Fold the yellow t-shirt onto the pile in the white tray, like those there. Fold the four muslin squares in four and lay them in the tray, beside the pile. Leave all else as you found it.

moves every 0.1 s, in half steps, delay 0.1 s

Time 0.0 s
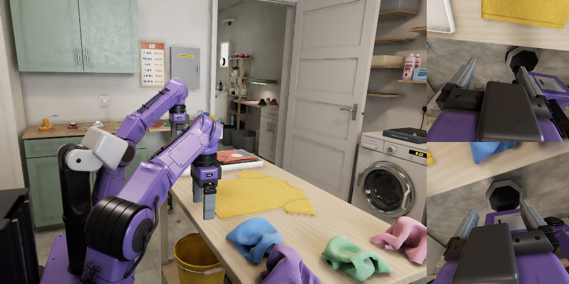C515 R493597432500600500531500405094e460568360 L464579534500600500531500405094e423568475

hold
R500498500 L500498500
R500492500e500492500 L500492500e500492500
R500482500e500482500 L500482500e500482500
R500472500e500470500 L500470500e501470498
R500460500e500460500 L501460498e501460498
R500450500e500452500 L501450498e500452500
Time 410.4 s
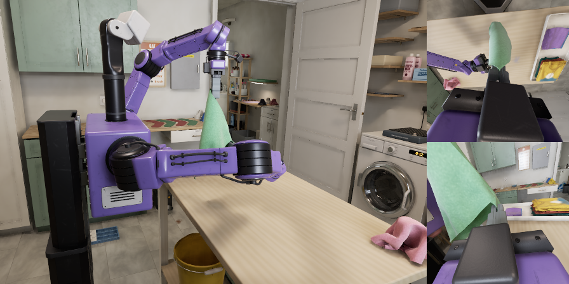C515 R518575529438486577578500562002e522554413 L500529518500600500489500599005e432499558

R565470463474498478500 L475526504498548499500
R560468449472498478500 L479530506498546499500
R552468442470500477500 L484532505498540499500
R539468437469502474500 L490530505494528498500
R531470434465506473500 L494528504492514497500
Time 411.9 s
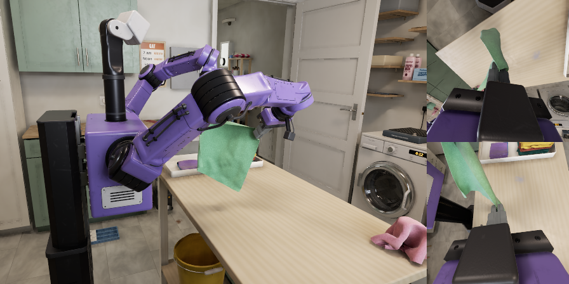C515 R537556493462569561585501552002e501516398 L497548521507598484523514596005e430513581

R507458460457520483500 L523536495476466502500
R509454463457522483500 L529536491476462502500
R507452467457522483500 L536536487476460502500
R506452470457522483500 L541536485476462502500
R504456476460520486500 L542532483478464503500
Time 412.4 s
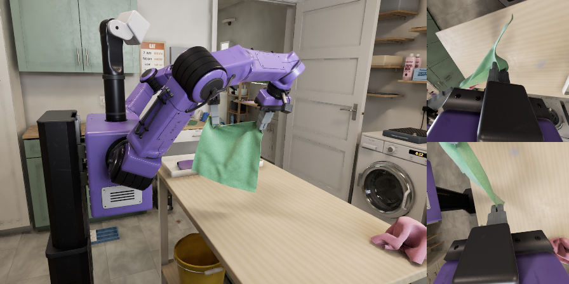C515 R538548485479588542592503539002e491506403 L503555519511595470500530595005e431517586

R504460482464516488500 L539528484480468502500
R502468488472514490500 L532524488485474501500e513516505
R500474494479510493500 L525518489489480502500
R499484497487506495500 L515512494
R501490498 L508506496
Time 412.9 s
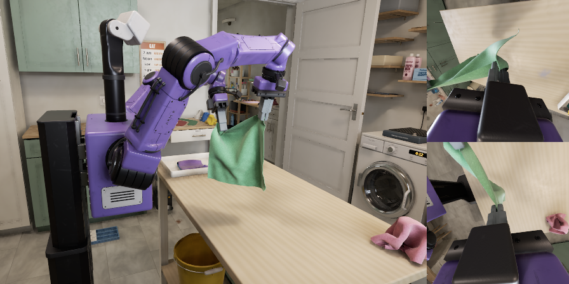C515 R538541482489596524596504528002e484500412 L509560516517591461482541589005e433520587

R501496498
hold
hold
hold
hold
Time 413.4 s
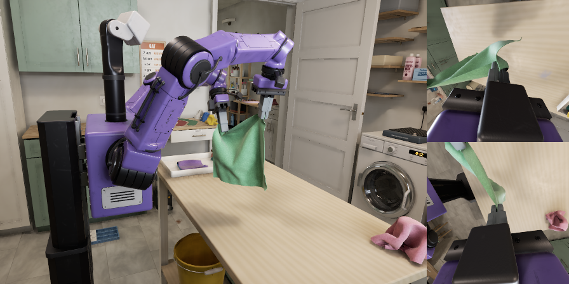C515 R538540482490597522596504528002e484500413 L510560516517590461480542589005e434521587

hold
hold
hold
hold
hold
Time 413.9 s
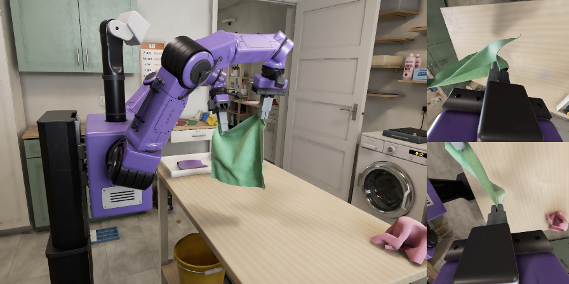C515 R538540482490597522596504528002e484500413 L510560516517591461480542589005e434521587

hold
hold
hold
hold
hold
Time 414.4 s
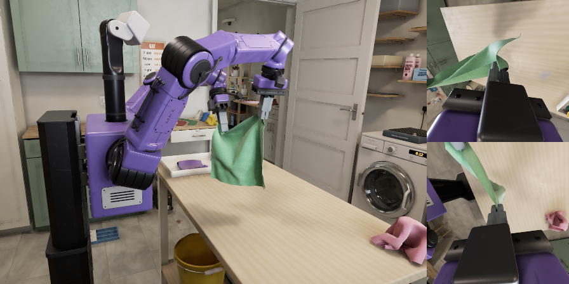C515 R538540482490597522596504528002e484500413 L510560516517591461480542589005e434521587

hold
hold
hold
hold
hold
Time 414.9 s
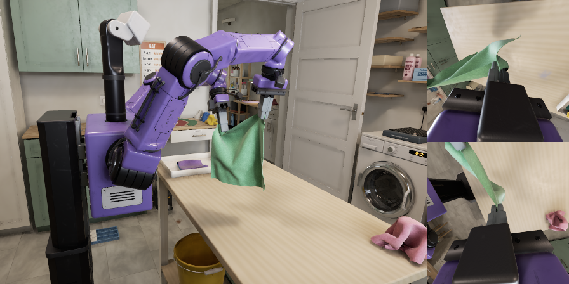C515 R538540482490597522596504528002e484500413 L510560516517591461480542589005e434521587

hold
hold
hold
hold
hold
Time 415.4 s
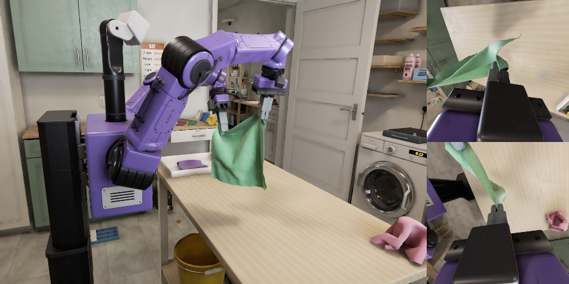C515 R538540482490597522596504528002e484500413 L510560516517591461480542589005e434521587

hold
hold
hold
hold
hold
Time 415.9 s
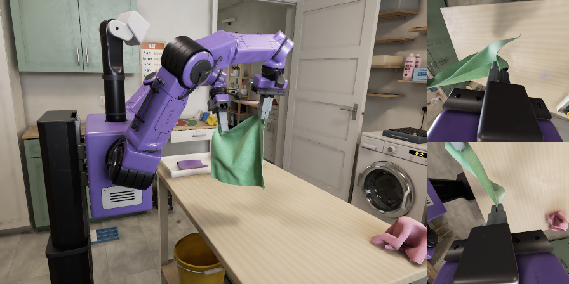C515 R538540482490597522596504528002e484500413 L510560516517591461480542589005e434521587

hold
hold
hold
hold
hold
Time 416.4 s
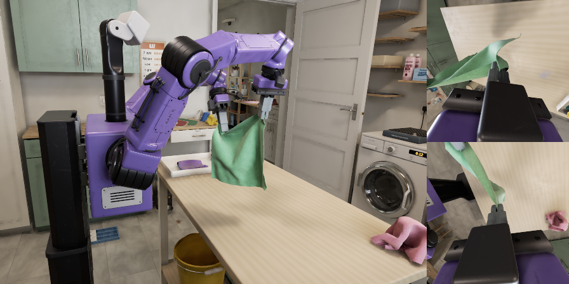C515 R538540482490597522596504528002e484500413 L510560516517591461480542589005e434521587

hold
hold
hold
hold
hold
hold
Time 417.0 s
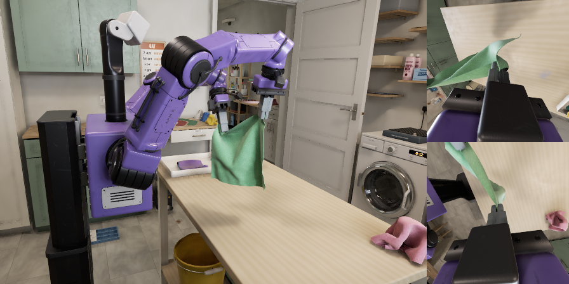C515 R538540482490597522596504528002e484500413 L510560516517591461480542589005e434521587

hold
hold
hold
hold
hold
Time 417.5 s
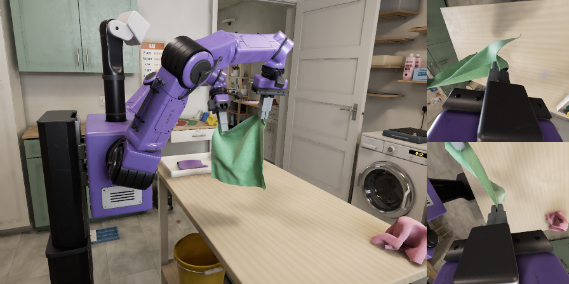C515 R538540482490597522596504528002e484500413 L510560516517591461480542589005e434521587

R500498500 L500500500500500500530
R500496500
R500492500 L499498502
R499490497500502500500 L499494504
R499490496498508499500 L497492508497496501500
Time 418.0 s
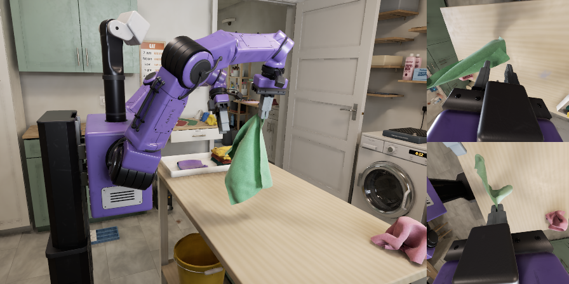C515 R539539482490597522596504528002e484499413 L510560516517591461480542589035e434521587

R501488496496516501500 L496492511497492503500
R502486494491528501500 L495492520494484504500
R502482494489536502500 L493492525492480506500
R502482494487542502500 L495492528489476507500
R502482494487546502500 L495494528489476509500
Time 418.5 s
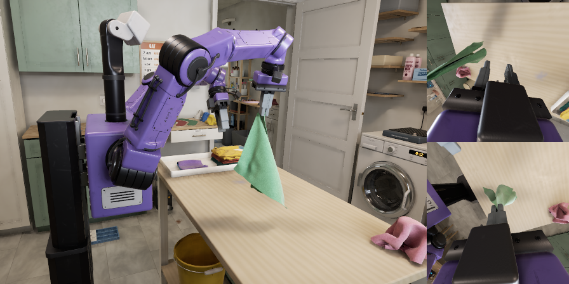C515 R539537481493598519599505512002e481498416 L509558519518590459472544585035e430521589

R502482494485548501500 L497496527489476509500
R502482494484548503500 L498498525486476510500
R501484496486546504500 L499500523486474510500
R501486498489546502500 L499502521483474511500
R501488498491548501500 L500504517479472512500
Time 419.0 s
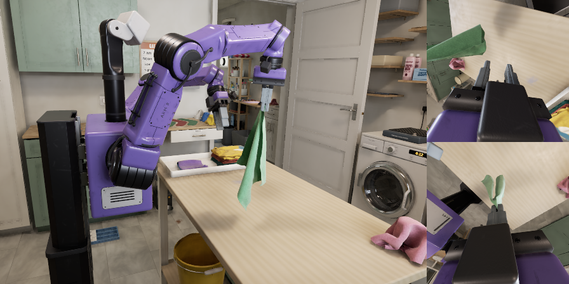C515 R539533480496599512598506482002e478496422 L509558524520587455457549576035e427522591

R501490498494548500500 L499506515476472513500
R500490500494548500500 L500510513474472514500
R500490500494548500500 L500514513473472516500
R500490500494550500500 L502518513473472516500
R500492500496550501500 L502522513471472516500
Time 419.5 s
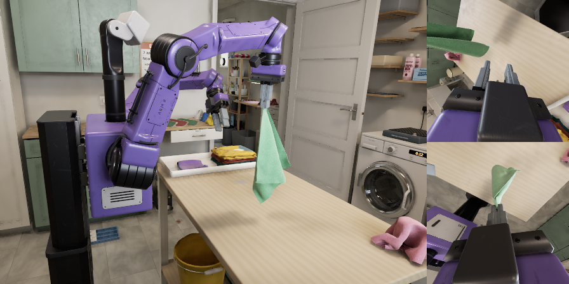C515 R539531480498600508587505451002e475495427 L509559527521581446439554557035e423526595

R500492500496550501500 L502524513472472514500
R498492499496548501500 L502524513474472514500
R498492499494548500500 L502524511474472514500
R500494500494548500500 L502524511474472514500
R500496500496548501500 L503526510474472514500
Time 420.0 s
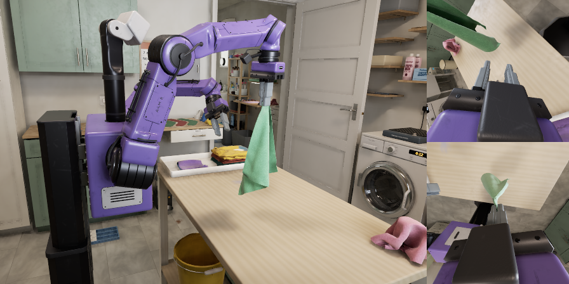C515 R539530480500600504565503424002e472495431 L509564530525572436424556533035e419531599

R500498500496548501500 L504526508474472514500
R500498500496548501500 L504524506473474516500
R501498498496550501500 L505522504473474516497
R500498500497550501500 L506520502473476518500
R500500500497550501500 L506518500473478518500
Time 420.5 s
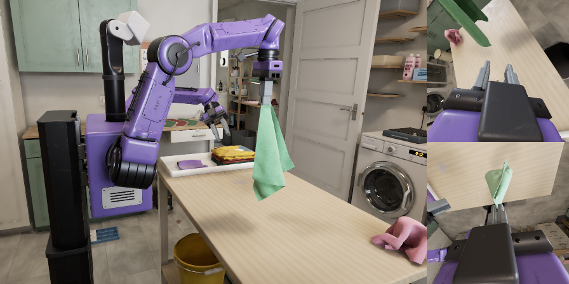C515 R539529480500600500533500406002e471496437 L510569531531562428413550505032e415537602

R500500500500548500500 L506518500473480518500
R501500498500548500500 L507518498473480518500
R500500500500548500500 L508518496473480518500
R498500499500550500500 L508518496472480520500
R500500500500550500500 L508518494472480520500
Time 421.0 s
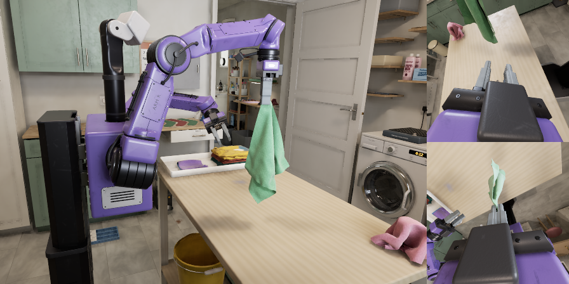C515 R539529480500600500503500400002e470496439 L512573531534553422409539486032e414540604

R500500500500550500500 L511518493472480520500
R500500500500548500500 L510518491473480518500
R500500500500548500500 L511518491473480518500
R500498500500548500500 L511520491473480518500
R498498499500548500500 L512518489473480518500
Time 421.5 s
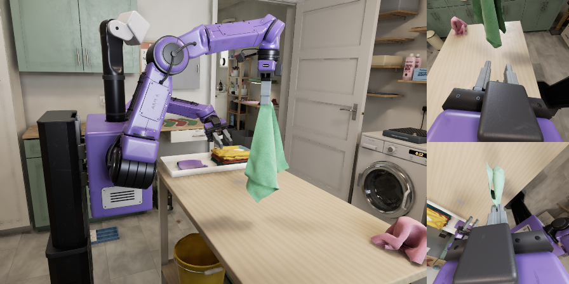C515 R539529480500600500466500406002e468496442 L514577530539541418408520466032e415545605

R500500500500544500500 L510518489475482517500
R501500498500540500500 L508514488478484516500
R500500500500532500500 L507512492483488513500
R500500500500524500500 L506508494486490510500
hold
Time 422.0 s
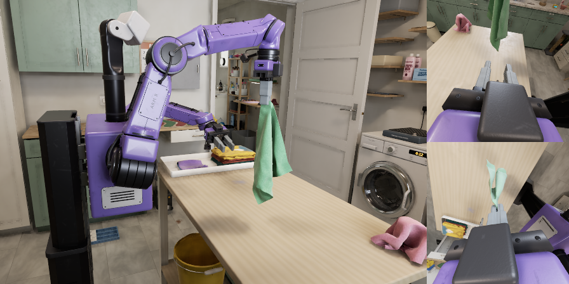C515 R539529480500600500441500419002e468497443 L516580528545533417411503454032e415547606

R500500500500508500500
hold
hold
hold
hold
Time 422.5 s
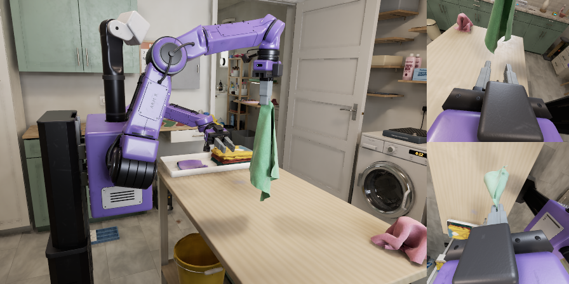C515 R539529480500600500437500422002e468497444 L516580527546531417412500452032e415548606

hold
hold
hold
hold
hold
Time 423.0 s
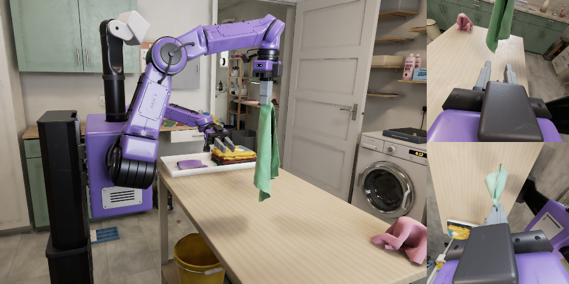C515 R539529480500600500437500422002e468497444 L516580527546531417412500452032e415548606

hold
hold
hold
hold
hold
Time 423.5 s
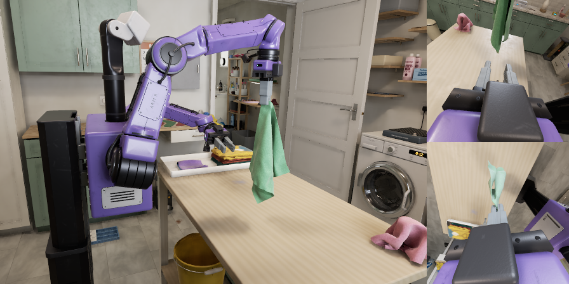C515 R539529480500600500437500422002e468497444 L516580527546531417412500452032e415548606

hold
hold
hold
hold
hold
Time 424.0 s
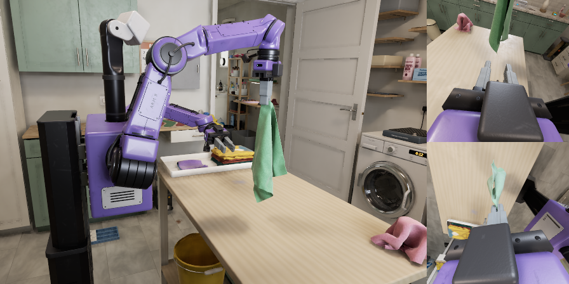C515 R539529480500600500437500422002e468497443 L516580527546531417412500452032e415548606

hold
hold
hold
hold
hold
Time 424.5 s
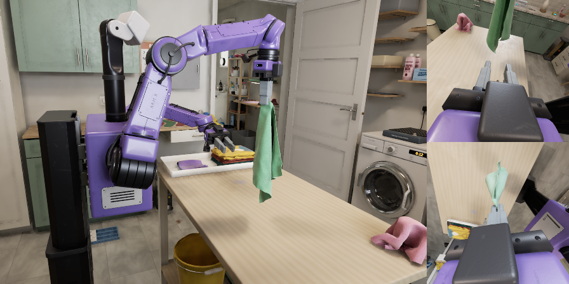C515 R539529480500600500437500422002e468497444 L516580527546531417412500452032e415548606

hold
hold
hold
hold
hold
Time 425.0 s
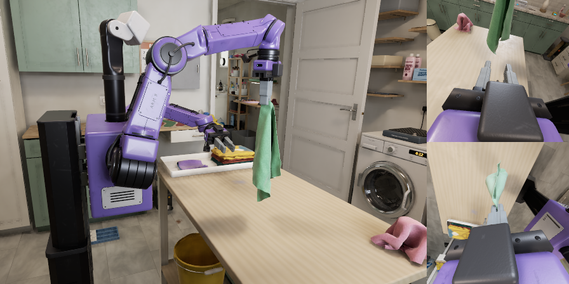C515 R539529480500600500437500422002e468497444 L516580527546531417412500452032e415548606

hold
hold
hold
hold
hold
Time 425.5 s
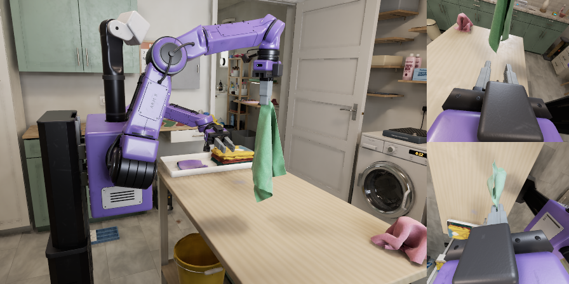C515 R539529480500600500437500422002e468497443 L516580527546531417412500452032e415548606

hold
hold
hold
hold
hold
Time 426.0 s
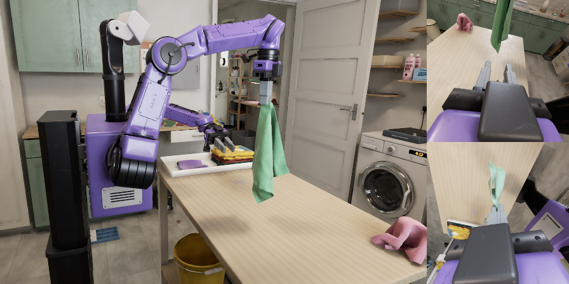C515 R539529480500600500437500422002e468497444 L516580527546531417412500452032e415548606

hold
hold
hold
hold
hold
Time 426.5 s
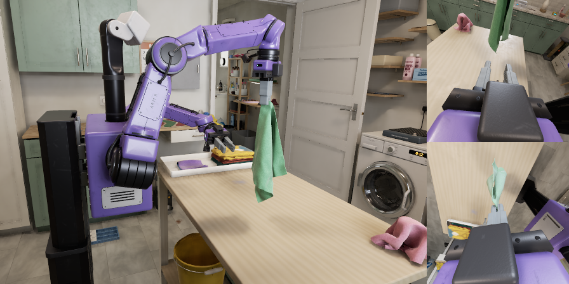C515 R539529480500600500437500422002e468497444 L516580527546531417412500452032e415548606

hold
hold
hold
hold
hold
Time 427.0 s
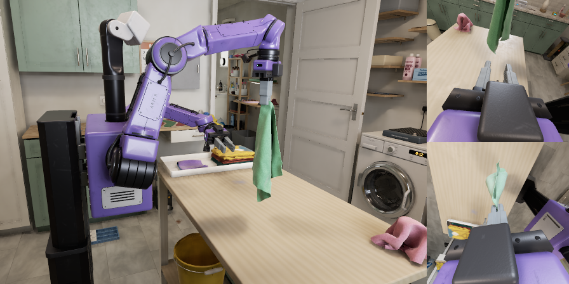C515 R539529480500600500437500422002e468497444 L516580527546531417412500452032e415548606

hold
L501500496500500500497
L506502487498502499497
L514504473496506499500
L526506454494510498500
R501500498 L536508438492512497500
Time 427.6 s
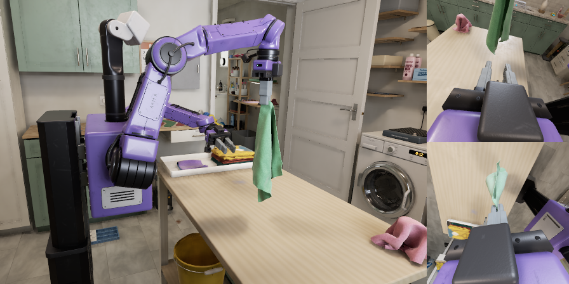C515 R539529480500600500437500422002e467497444 L518581524544530415411500454029e419548605

L542510428492514497500
L543512424491516497500
L542512421489516494500
L542512421489518494497
L540512421487520494500
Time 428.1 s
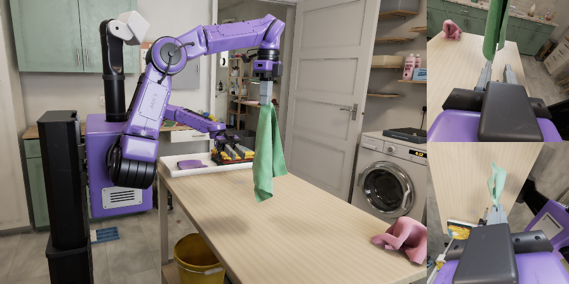C515 R539529480500600500437500422002e467497443 L526583509534524409407500464026e437552600

L540512421487520495500
L537512417491514497500
L534512419494508498500
L527512422
L519512432
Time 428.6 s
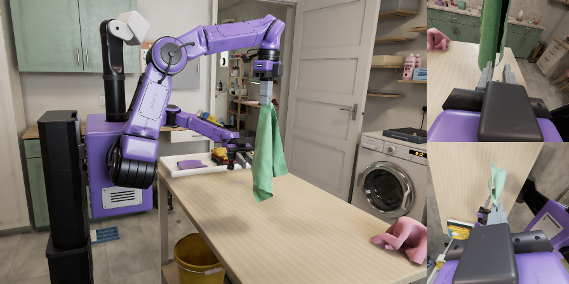C515 R540529480500600500437500422002e467497443 L534586493526518405403500474026e452558591

L513510445
L505508460
L502504475
L500502487
hold
